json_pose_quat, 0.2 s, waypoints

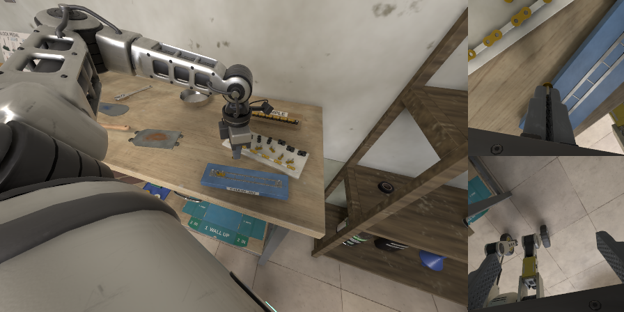R 372 -279 236, 0 0 -100, 0 -100 0, 110. L 369 254 70, 1 0 -100, -64 -77 -1, 3. Base. Head 39 48. Camera 102 49 429, 53 42 -74, 62 -78 0
{"right": {"position": [0.372, -0.279, 0.236], "rotation": [0.000, -1.000, 0.000, 0.000], "gripper": 0.110}, "left": {"position": [0.369, 0.254, 0.070], "rotation": [0.002, -0.940, 0.342, -0.002], "gripper": 0.003}, "base": [0.000, 0.000, 0.000], "head": [0.674, 0.832]}

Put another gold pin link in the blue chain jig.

{"right": {"position": [0.373, -0.279, 0.235]}, "left": {"position": [0.338, 0.245, 0.065], "rotation": [0.002, -0.910, 0.414, 0.001], "gripper": 0.000}}
